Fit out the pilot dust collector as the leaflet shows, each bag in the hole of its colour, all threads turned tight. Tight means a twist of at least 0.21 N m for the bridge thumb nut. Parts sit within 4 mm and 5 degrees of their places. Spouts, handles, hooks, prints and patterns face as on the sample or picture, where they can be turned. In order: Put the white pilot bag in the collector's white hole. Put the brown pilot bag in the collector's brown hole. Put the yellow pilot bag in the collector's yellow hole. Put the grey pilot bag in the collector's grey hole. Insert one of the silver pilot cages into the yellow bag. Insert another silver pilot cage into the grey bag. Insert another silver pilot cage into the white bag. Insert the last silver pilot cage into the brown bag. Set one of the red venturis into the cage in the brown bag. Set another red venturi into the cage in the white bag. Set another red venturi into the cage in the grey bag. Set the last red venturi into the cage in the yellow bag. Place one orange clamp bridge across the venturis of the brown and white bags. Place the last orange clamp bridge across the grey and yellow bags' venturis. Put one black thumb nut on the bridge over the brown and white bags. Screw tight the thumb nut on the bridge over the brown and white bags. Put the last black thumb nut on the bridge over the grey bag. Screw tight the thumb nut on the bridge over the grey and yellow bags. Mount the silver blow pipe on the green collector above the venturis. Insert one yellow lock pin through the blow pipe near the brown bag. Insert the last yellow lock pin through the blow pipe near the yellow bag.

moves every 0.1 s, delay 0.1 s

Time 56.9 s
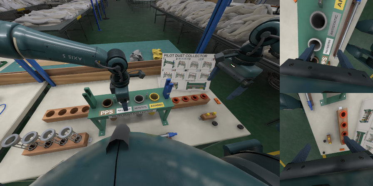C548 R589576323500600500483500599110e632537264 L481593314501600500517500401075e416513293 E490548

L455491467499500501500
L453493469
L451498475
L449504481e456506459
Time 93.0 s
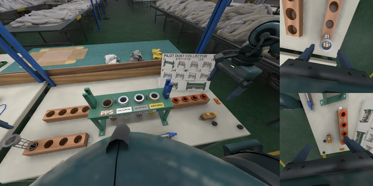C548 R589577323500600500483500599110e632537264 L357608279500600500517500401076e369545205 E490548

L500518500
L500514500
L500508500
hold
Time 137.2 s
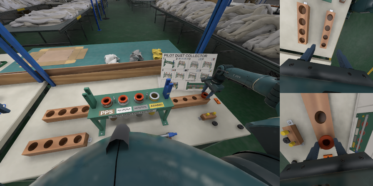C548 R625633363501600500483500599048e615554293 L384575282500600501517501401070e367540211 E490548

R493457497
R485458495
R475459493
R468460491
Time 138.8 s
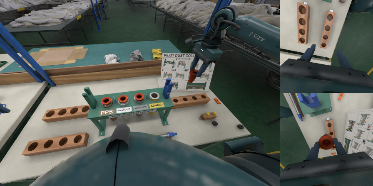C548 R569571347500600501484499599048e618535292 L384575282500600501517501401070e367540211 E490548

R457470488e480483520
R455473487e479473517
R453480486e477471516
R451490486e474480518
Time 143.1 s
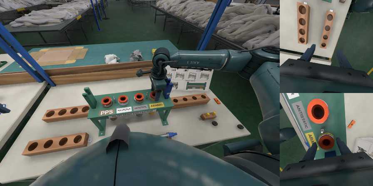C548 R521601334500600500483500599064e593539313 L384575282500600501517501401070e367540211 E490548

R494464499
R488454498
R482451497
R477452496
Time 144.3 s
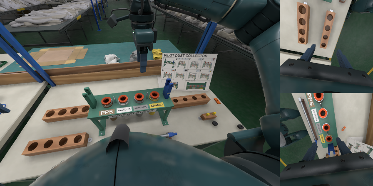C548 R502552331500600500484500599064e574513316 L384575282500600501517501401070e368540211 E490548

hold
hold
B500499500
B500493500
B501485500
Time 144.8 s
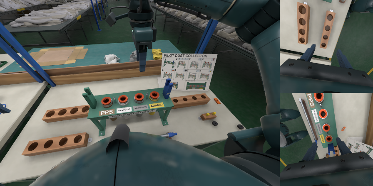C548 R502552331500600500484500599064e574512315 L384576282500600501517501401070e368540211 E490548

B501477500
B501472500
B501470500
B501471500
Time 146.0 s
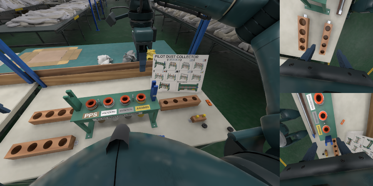C548 R502552331500600500484500599064e574512315 L384576282500600501517501401070e368540211 E490548

hold
hold
R500502500 L500502500
R500508500e500508500 L500507500e500507500
R500514500e500515500 L500514500e500515500
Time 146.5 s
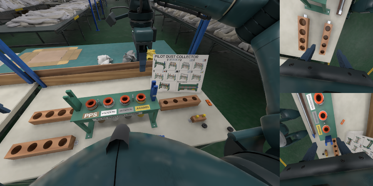C548 R501552331500600500484499599064e574512316 L384576282500600501517501401070e367540211 E490548

R500520500e500520500 L500520500e500521500
R500524500e501522500 L500524500e500521499
R500528500e501525501 L500528500e500523499
R500525500e500523501 L500525500e500522499
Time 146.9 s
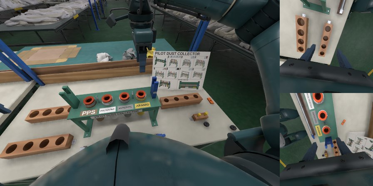C548 R502553331500600500484499599064e574513316 L384576282500600501517501401070e367540211 E490548

R500520500e500520500 L500519501e500520500
R500519500e500520500 L500519500e500520500
R500519500e500520500 L500519500e500520500
R500520500e500519500 L500520500e500519500
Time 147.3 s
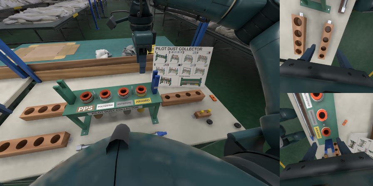C548 R501554331500600500484499599064e574513316 L384577282500600501517501401070e368540211 E490548

R500519500e500519500 L500519500e500519500
R500518500e500519500 L500518500e500519500
R500518500e500519500 L500518500e500519500
R500520500e500519500 L500520500e500519500
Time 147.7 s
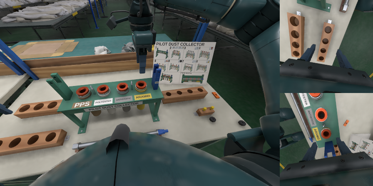C548 R501554331500600500484499599064e574513316 L384577282500600501517501401070e368541211 E490548

R500518500e500518499 L500518500e500519500
R500520500e500520500 L500520500e500521500
R500520500e500521500 L500520500e500521500
R500520500e500520500 L500519500e500520500
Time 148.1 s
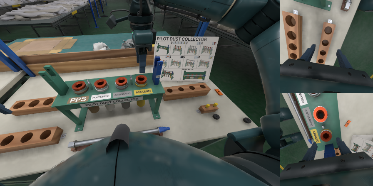C548 R501554331500600500484499599064e574513316 L384577282500600501517501401070e367540211 E490548

R500516500e500518499 L500517500e500519501
R500512500e499515499 L500512500e500517502
hold
L500501500
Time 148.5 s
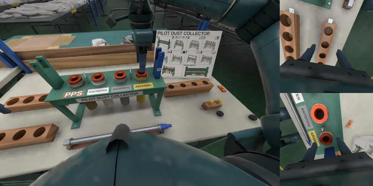C548 R502552331500600500484500599064e574512315 L384576282500600501517501401070e367540211 E490548

hold
hold
hold
R500498508500501500483
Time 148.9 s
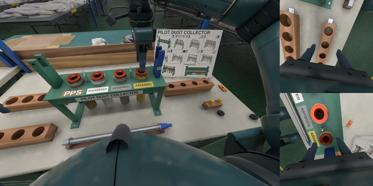C548 R501552331500600500484500599064e574512315 L384575282500600501517501401070e367540211 E490548

R500496518500502501500
R499498532501503501500
R499503543501505502500
R499510551502509503500
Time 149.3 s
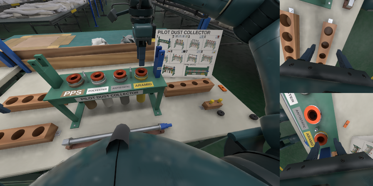C548 R501551339499600501486499599047e572512316 L384576282500600501517501401070e367540211 E490548

R499516551502512504500
R499524547503514505500
R499531542503516507500
R500536534503517507500
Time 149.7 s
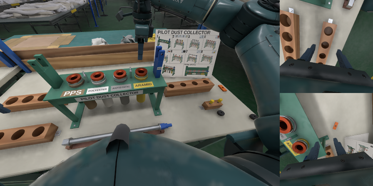C548 R501557359494600504502496600047e567517318 L384576282500600501517501401070e367540211 E490548

R501539527502518507500
R500543520502518508500
R501545516501517508500
R500549511501516507500
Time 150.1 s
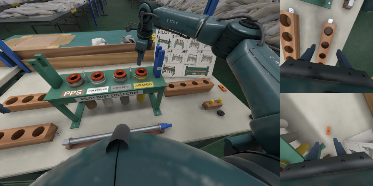C548 R501574371485598509528495596047e569526320 L384576282500600501517501401070e367540211 E490548

R500552508501514506500
R499552504500511505500
R498549502500508504500
R497538500500505503500
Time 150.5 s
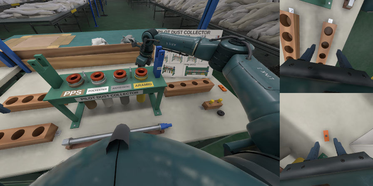C548 R501595375479597513547498588047e572538320 L384576282500600501517501401070e367540211 E490548

R497525500
R499512500501501501500
hold
hold
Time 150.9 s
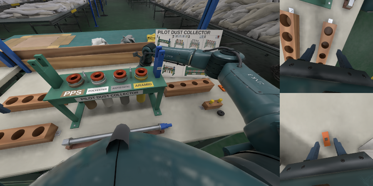C548 R500607375476596515551499586047e572544320 L384576282500600501517501401070e367540211 E490548

hold
hold
hold
Re499490501
R499500500e496482502
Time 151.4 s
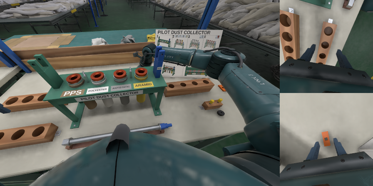C548 R500607375476596515551499586047e572544320 L384576282500600501517501401070e367540211 E490548

Re495480501 Le500499499
Re494479501
Re495480500
Re493480500
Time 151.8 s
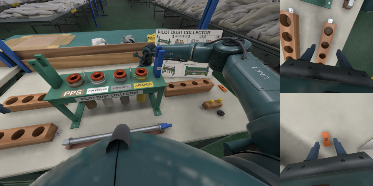C548 R500607375476596515551499586047e570536321 L384576282500600501517501401070e367540211 E490548

Re491480500
hold
hold
hold
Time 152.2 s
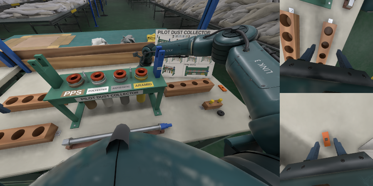C548 R500607375476596515551499586047e568529321 L384576282500600501517501401070e367540211 E490548

R499506501499502500500
R498512502499504500500
R496515502
R496514502
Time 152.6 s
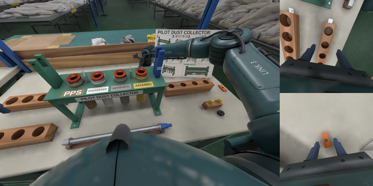C548 R500610375477596515554500584047e566530321 L384576282500600501517501401070e367540211 E490548

R498509501
R500503501
R500500500
R500500500500500500472
hold
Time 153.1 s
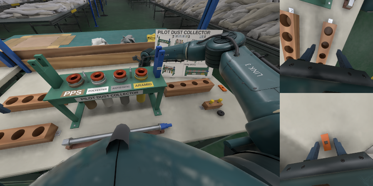C548 R499613375477596515554500584047e565533321 L384576282500600501517501401070e367540211 E490548

hold
hold
hold
hold
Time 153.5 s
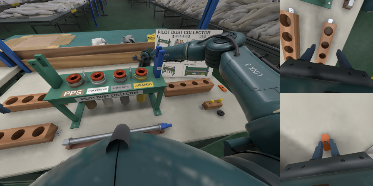C548 R499613375477596515554500584023e565533321 L384576282500600501517501401070e367540211 E490548

hold
R500500500500500500495
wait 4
R500491500
R500480500
R500464500500498500500
R498454498499497500500e502474496
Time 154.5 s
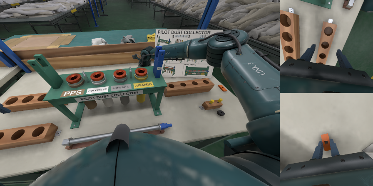C548 R499609375477596515554500584023e565531321 L384576282500600501517501401070e367540211 E490548

R492448494499496500500e499471495
R486448488500494499500
R481451482500492499500
R477454478500491499500
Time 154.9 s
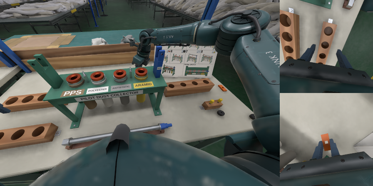C548 R496589373476596513549500587023e566520319 L384576282500600501517501401070e367540211 E490548

R475457475499489500500
R475457474499487500500
R474458473500485500500
R473459472500484500500
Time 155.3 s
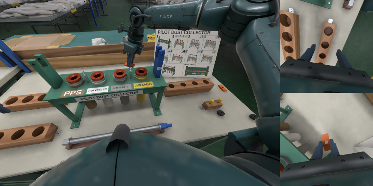C548 R486570363475596509534500594023e562511317 L384576282500600501517501401070e367540211 E490548

R472461470500483500500
R471464469500483500500
R469468466500483500500
R467472464500485501500
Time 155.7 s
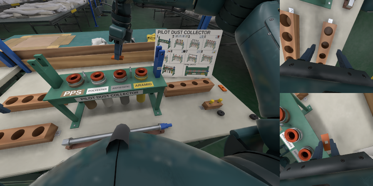C548 R474553351474597503511500599023e555504314 L384576282500600501517501401070e367540211 E490548

R465480462500487501500e476488491
R464487460500489501500e475489490
R464496460500492501500
R468503463500494501500
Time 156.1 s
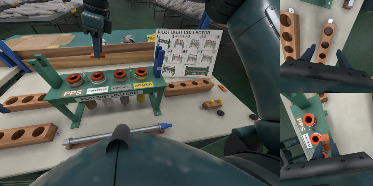C548 R459544335473596498491500600023e544500311 L384576282500600501517501401070e367540211 E490548

R477509473500496501500
R485511483500497501500
R493508493
hold
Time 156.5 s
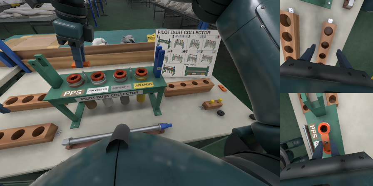C548 R449546323472596496484499599023e537499309 L384576282500600501517501401070e367540211 E490548

hold
hold
R501505500
R501510500
R501513500
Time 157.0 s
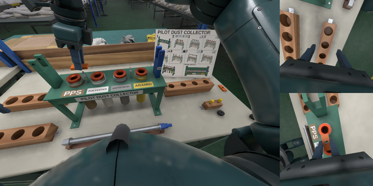C548 R448548322472596496484499599023e537500309 L384576282500600501517501401070e367540211 E490548

R500512500
R500513500
R500513500500500499500
R500512500
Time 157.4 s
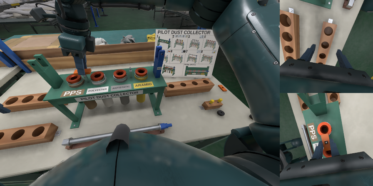C548 R448553322472596496483499599023e537502310 L384576282500600501517501401070e367540211 E490548

R500509500
hold
hold
hold
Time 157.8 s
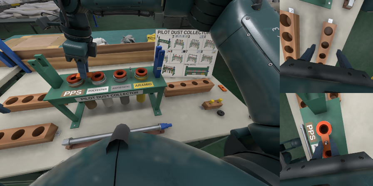C548 R448557322473596496484500599023e537503311 L384576282500600501517501401070e367540211 E490548

R500500500
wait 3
R500500500500500500512
hold
hold
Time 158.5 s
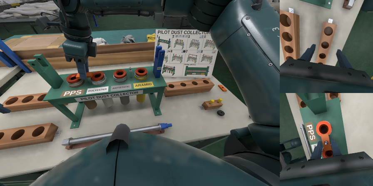C548 R448557322473596496483500599034e537503311 L384576282500600501517501401070e367540211 E490548

hold
R500497500
R500490500
R503485502500500500512
R510485506499501500500
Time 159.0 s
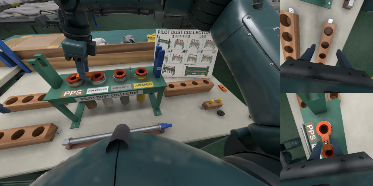C548 R448555322473596496483500599035e537503311 L384576282500600501517501401070e367540211 E490548

R520487512499503499500
R533489518499504499500
R543490523499505499500
R547491526498506499500
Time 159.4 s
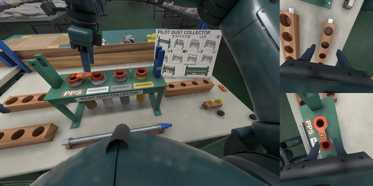C548 R456549327474596496487501599047e544501311 L384576282500600501517501401070e368540211 E490548

R548492526498507498500
R548493525498509498500e535497498
R550493524498510497500
R550494524498511497500
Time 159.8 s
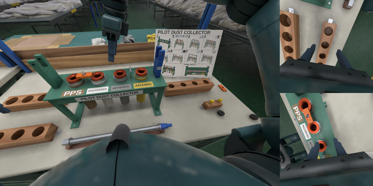C548 R477546338475597496498504600047e560500312 L384576282500600501517501401070e367540211 E490548

R550496524498512497500
R551496524497514497500
R550497522497515497500
R551498521497516496500e525499492
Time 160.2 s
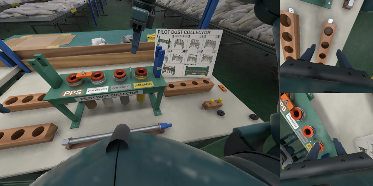C548 R498544348478598497516507598047e574501310 L384575282500600501517501401070e367540211 E490548

R552499520497517496500
R552500518497518496500
R551502516497518496500
R551504514498518496500
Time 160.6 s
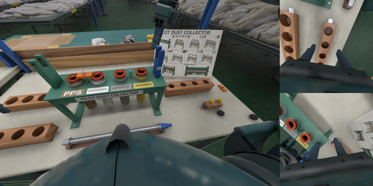C548 R520543356482598497540510591047e584502307 L384576282500600501517501401070e367540211 E490548

R551506511498519496500
R551509508498519496500e523503488
R551513505498518496500
R550516503499518496500
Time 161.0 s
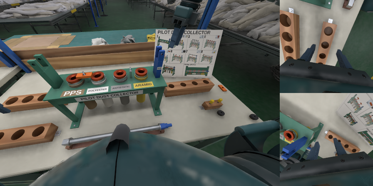C548 R542546361487599498564510576047e594504303 L384576282500600501517501401070e367540211 E490548

R551519501499518496500
R550521499499518496500
R550524498499517496500
R549526497499516497500e522512485
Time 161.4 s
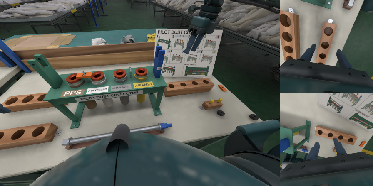C548 R564554361492600499582507556047e605508297 L384576282500600501517501401070e367540211 E490548

R548528497499515497500
R547529497499514497500
R547530498500513498500
R547530499500511498500
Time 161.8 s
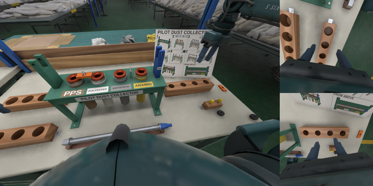C548 R585565360496600499593504537047e614514291 L384576282500600501517501401070e367540211 E490548

R547531499500510498500
R546531500500509498500
R545531500500508498500
R545531500500507498500
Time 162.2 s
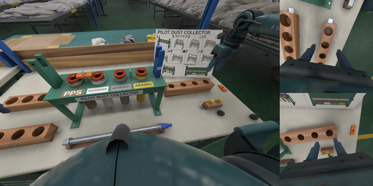C548 R605578359498600499598502522047e620522286 L384576282500600501517501401070e367540211 E490548

R545532500500506499500e506521496
R545533501501505499500e504519499
R544533501501505499500
R541532502501504499500
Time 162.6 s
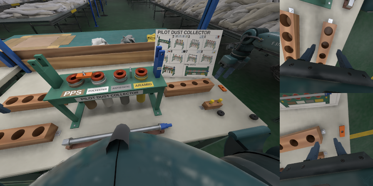C548 R624592359500600499599500513047e622529285 L384576282500600501517501401070e367540211 E490548

R535530501500503499500
R525523501500502499500
R514515501500502499500
R506507501
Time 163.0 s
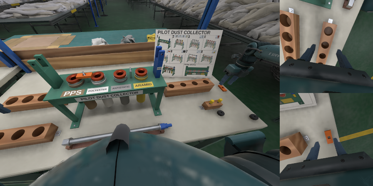C548 R639604359501600499600499508047e621534288 L384576282500600501517501401070e367540211 E490548

hold
hold
R500507499501499500500
R501514499501498500500
